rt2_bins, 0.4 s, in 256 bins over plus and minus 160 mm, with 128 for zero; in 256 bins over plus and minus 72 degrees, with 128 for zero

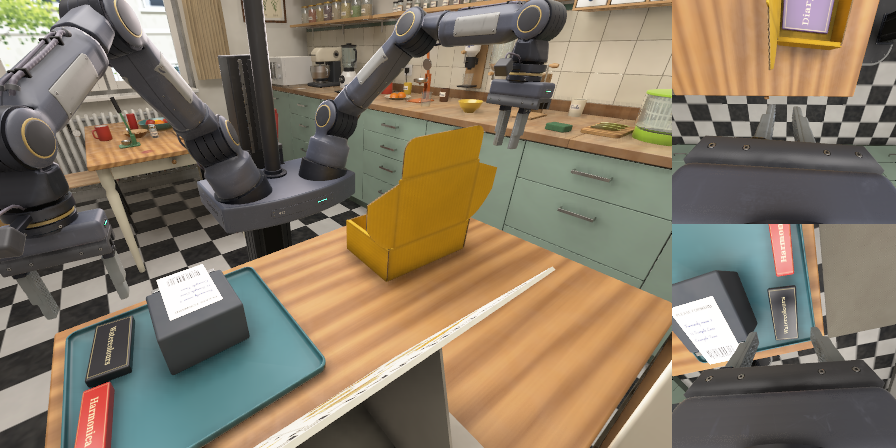R 460 -515 114, 0 1 -100, -17 -99 -1, 75. L 590 280 227, -1 -7 -100, -100 8 0, 24. Base. Camera 947 -425 419, -72 50 -49, 58 81 -2

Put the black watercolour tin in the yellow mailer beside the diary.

0 128 127 124 128 128 128 80 128 128 128 128 128 128 199 128 128 128
